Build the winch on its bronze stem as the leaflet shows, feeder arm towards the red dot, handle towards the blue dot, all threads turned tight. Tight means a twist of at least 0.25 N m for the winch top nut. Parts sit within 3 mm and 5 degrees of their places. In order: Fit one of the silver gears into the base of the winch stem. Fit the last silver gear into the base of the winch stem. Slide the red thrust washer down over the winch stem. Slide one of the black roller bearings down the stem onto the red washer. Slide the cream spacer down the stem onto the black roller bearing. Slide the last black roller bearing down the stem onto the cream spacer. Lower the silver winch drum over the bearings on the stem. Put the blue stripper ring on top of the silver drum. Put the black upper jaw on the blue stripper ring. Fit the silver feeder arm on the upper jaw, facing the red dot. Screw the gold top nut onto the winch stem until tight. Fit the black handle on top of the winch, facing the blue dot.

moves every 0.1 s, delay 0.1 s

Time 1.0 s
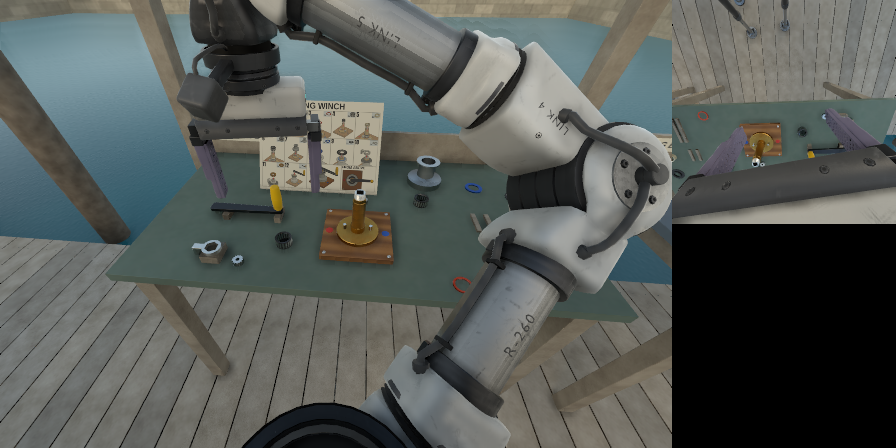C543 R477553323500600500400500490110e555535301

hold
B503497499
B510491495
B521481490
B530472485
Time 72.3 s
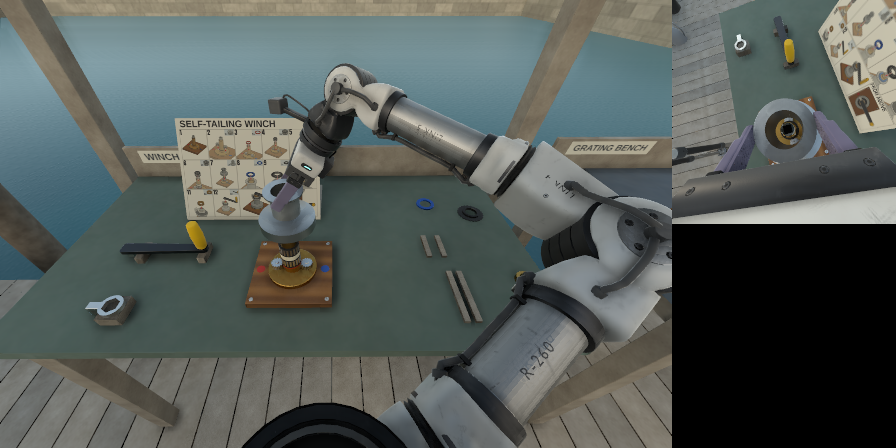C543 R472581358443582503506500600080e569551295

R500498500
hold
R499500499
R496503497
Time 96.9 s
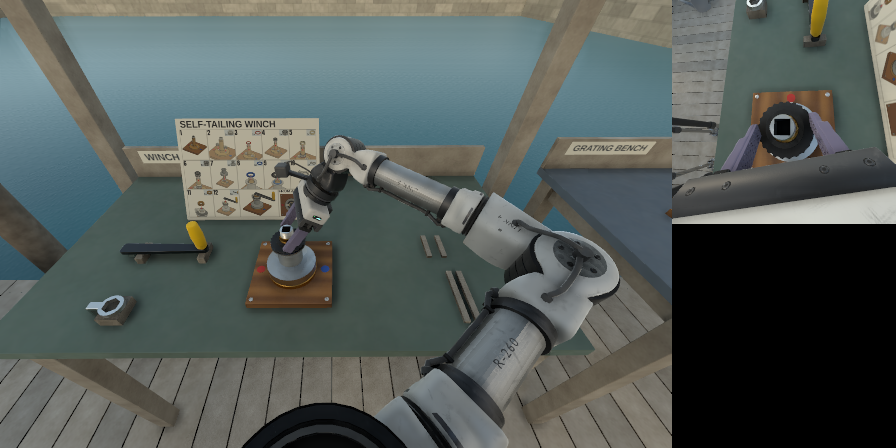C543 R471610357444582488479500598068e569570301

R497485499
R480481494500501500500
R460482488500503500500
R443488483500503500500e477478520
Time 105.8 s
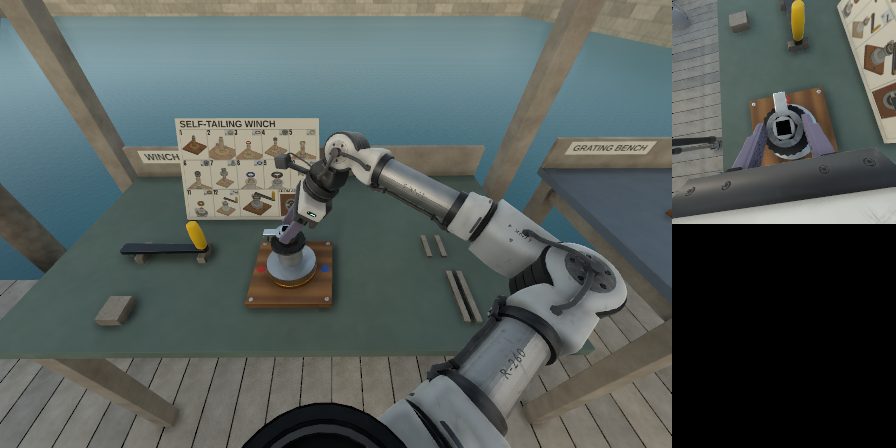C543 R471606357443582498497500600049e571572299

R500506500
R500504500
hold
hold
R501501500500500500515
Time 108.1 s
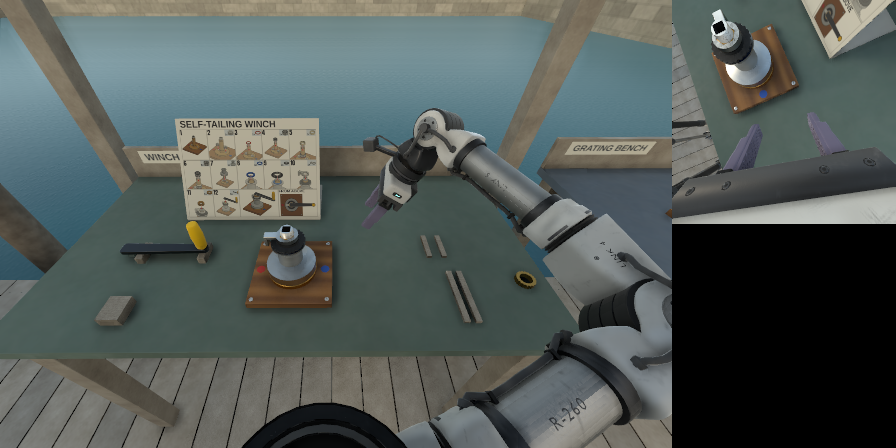C543 R517602367456589508518500598064e580567281

R571509504498510493500
R571511502498510493500
R571512500498510492500
R570513497497511492500
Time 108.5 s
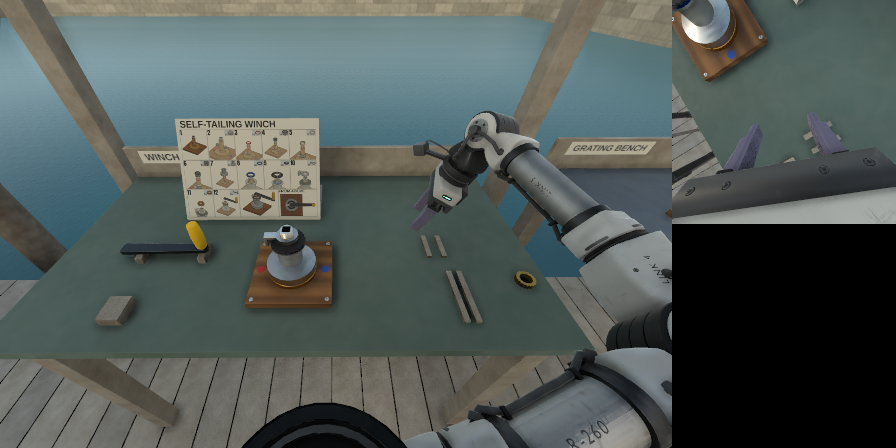C543 R550606369467594511533500594064e583566275

R570514494497511492500
R569515491497511493500
R569517489496511493500
R568519485496512492500
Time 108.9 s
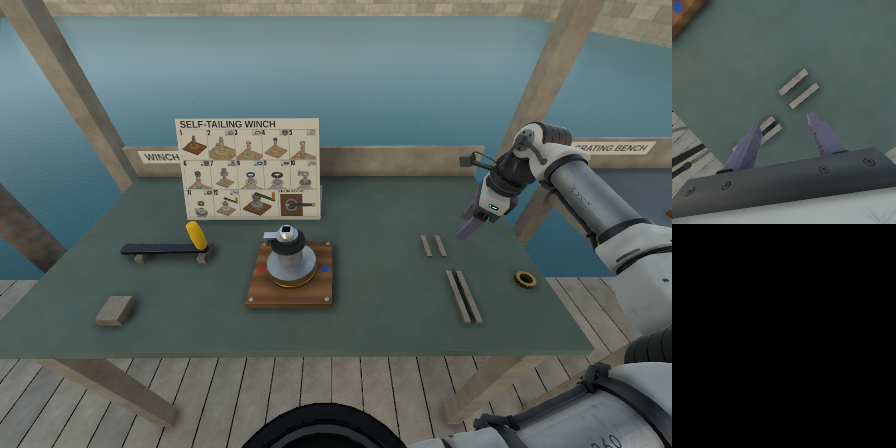C543 R579612366479597511547500588064e584566270

R566521482495513492500
R563525479495513492500
R558529477494513492500
R548531478494513492500
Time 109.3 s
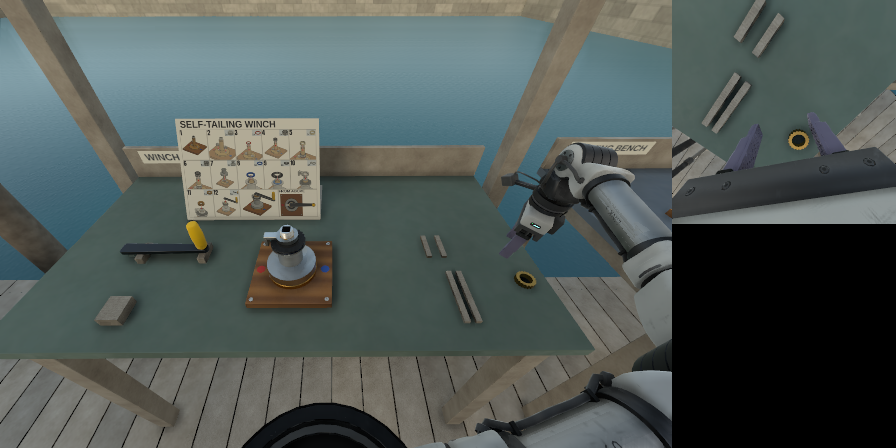C543 R605621358491599507562500578064e585567268

R535530481494512493500
R520526488496509495500
R509519494497506497500
R502509499
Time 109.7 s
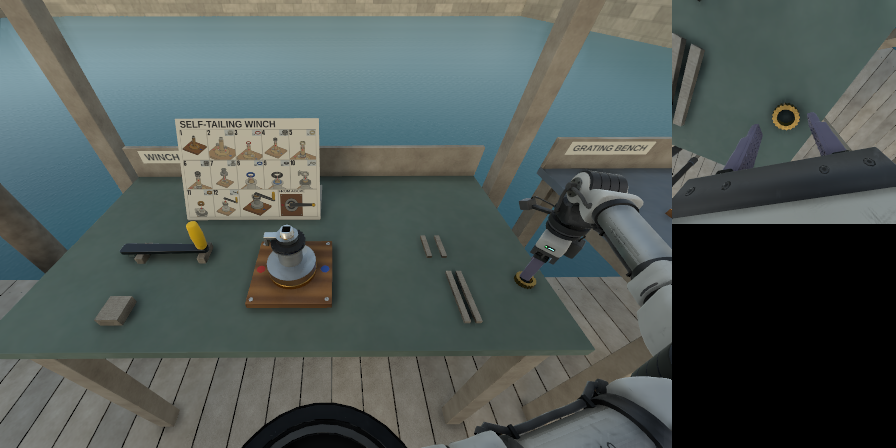C543 R618633351499600501573500568064e586571267

hold
R500500500
hold
R500501500
R501506499
R501512498
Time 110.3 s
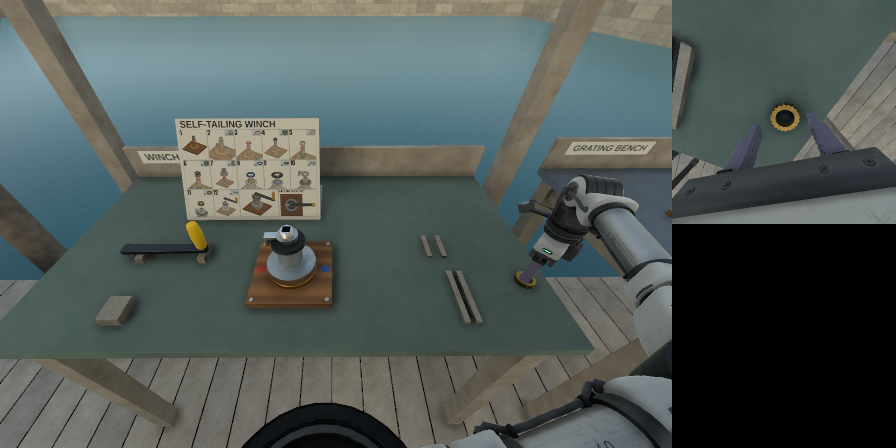C543 R618634351500600500574500567064e586571267

R502517498
R501518499
R501514500
R500510500
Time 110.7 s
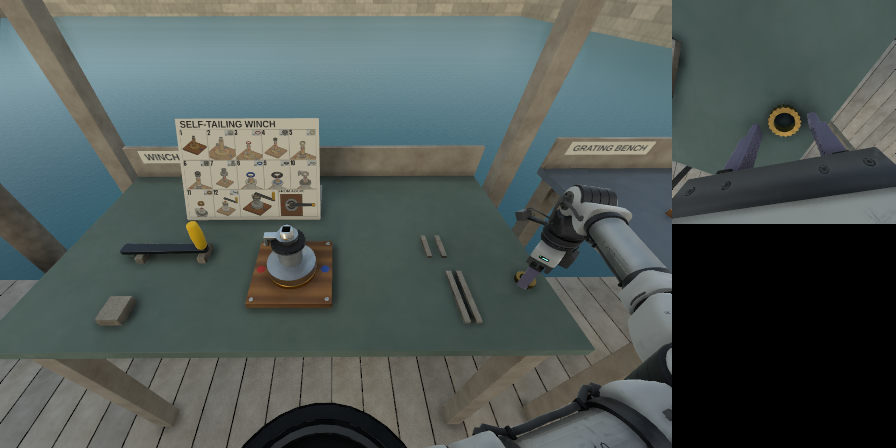C543 R619639351500600500574500567064e586574267

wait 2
R500500500
hold
R500500500500500500460
R500500500500500500460
R500500500500500500460
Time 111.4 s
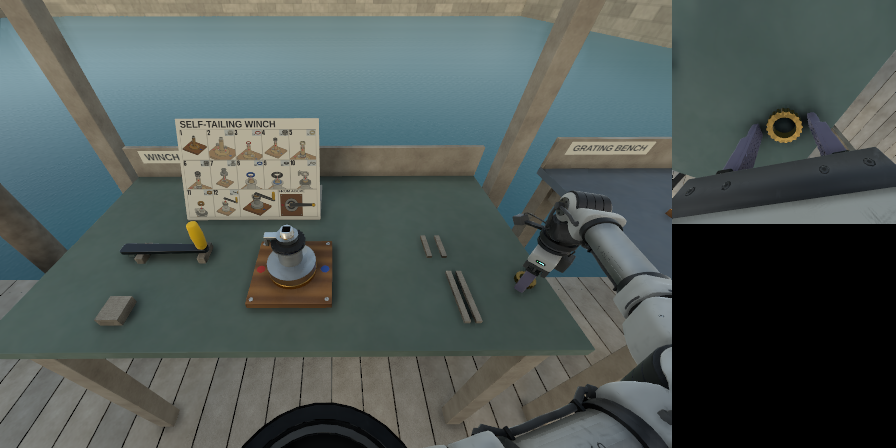C543 R619643351500600500574500567064e586576267

hold
R500500500500500500460
R500500500500500500460
R500499500500500500490
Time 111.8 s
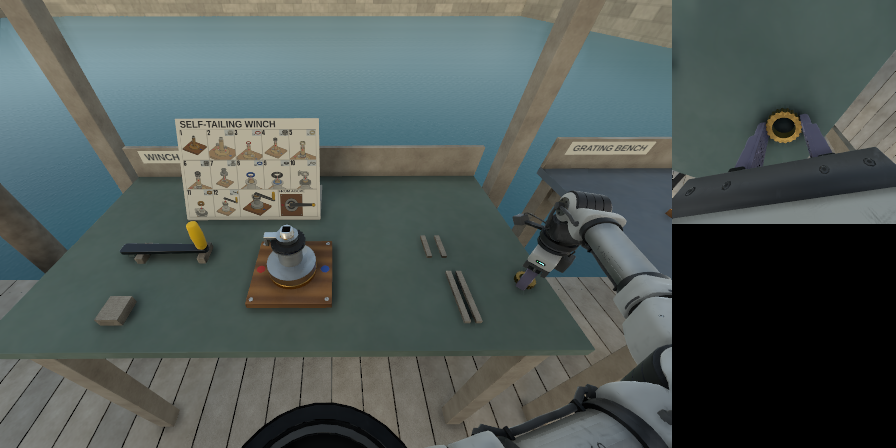C543 R619643351500600500574500567045e586576267

R499492500500500500490
R496483502500499500490
R486470507500491500500
R473460514500482500500
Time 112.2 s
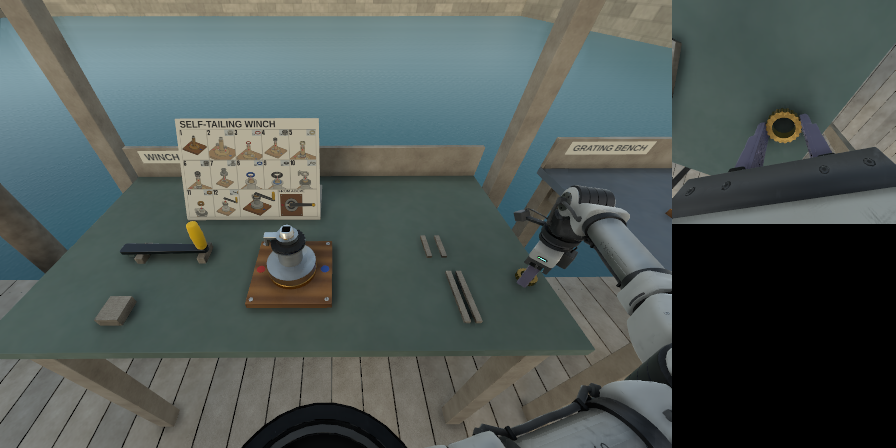C543 R618639351500600500573500568045e586574267

R459457518500474500500
R450461519500469500500
R443467519500467500500
R439471518500468500500
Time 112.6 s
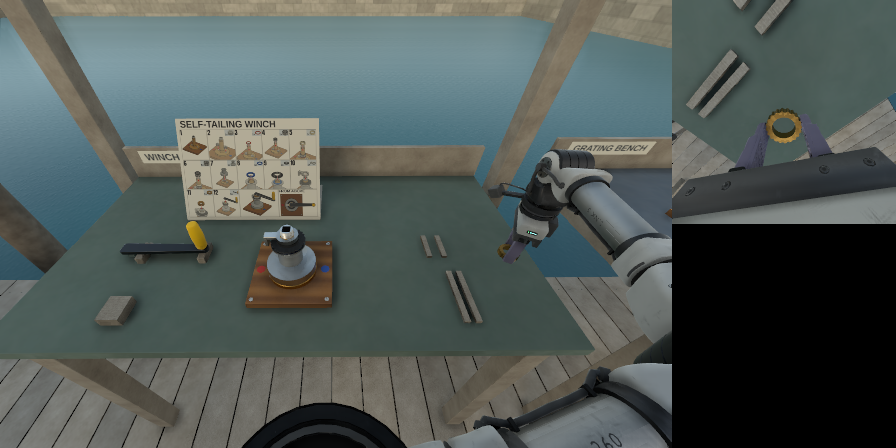C543 R601622358500600500543500590045e584566269

R436475515500469501500
R435477512500469501500
R435479510500470500500
R434481508500470500500
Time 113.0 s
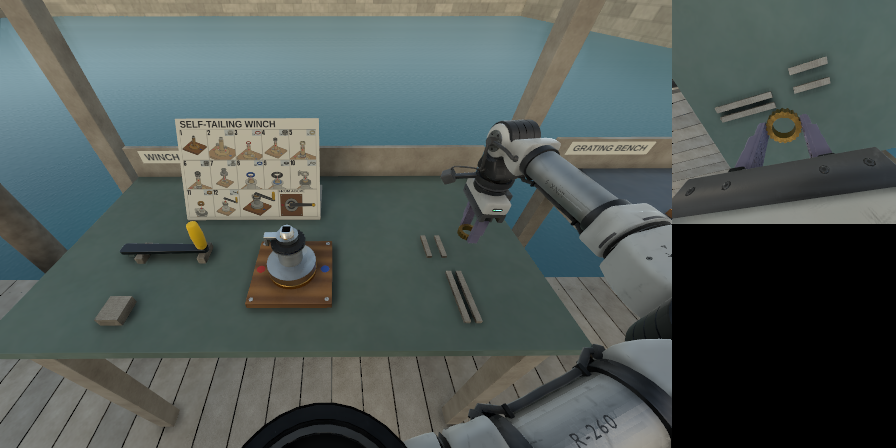C543 R575612364500600500500500600045e582560273

R433483505500471501500
R433484503500471501500
R432485501500471500500
R431486499500471500500
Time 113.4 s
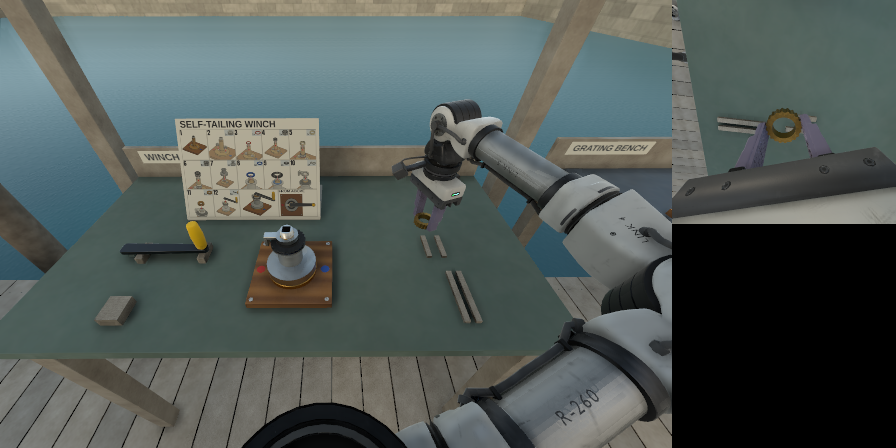C543 R547605366500600500459500591045e578556280

R432487497499471500500
R432488495499471501500e483492526
R432489493500470501500
R432490491500470501500
